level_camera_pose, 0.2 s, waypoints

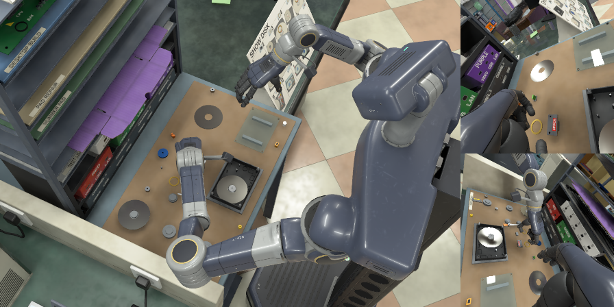R 122 1253 883, 0 100 0, -91 0 -42, 96, tips 15 -12 123, 21 106 124, 4 106 125, -13 107 122, -28 104 102. L -68 1420 752, 0 100 -1, 10 -1 -99, 26, tips 16 -19 107, 16 -75 108, 6 -43 72, -10 -40 65, -21 -39 59. Base. Camera 2359, 2 88 48, 100 -3 0
R531813471500600500409500458096t500500500i500500500m500500500r500500500l500500500 L483855438500600499510499401026t500500500i500500500m500500500r500500500l500500500 B500500500

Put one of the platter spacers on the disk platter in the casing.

L478856442500600499509499400026t500500499i499500500m500500502r500500502l500500502
